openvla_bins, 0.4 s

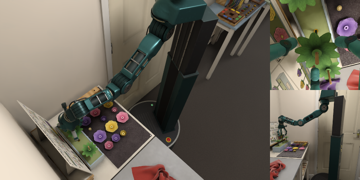R -321 213 1118, -4 58 82, 100 9 -1, 74, tips 0 -43 152, 41 24 152, -39 22 152. Base. Camera 1249, 5 -58 -81

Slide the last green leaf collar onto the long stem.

127 134 136 128 128 128 123 128 124 129 133 131 129 124 130 129 128 128 128
